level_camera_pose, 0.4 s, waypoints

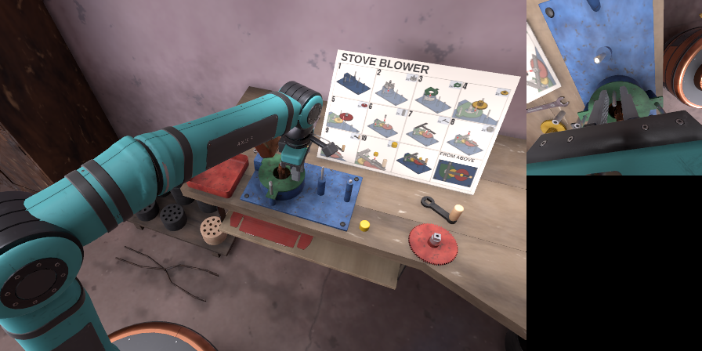R 39 713 586, 0 100 0, -37 0 -93, 22. Camera 1583, -6 77 63, 100 7 0
R510678397500600500463500407022

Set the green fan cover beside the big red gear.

R509679396500600500463500407000
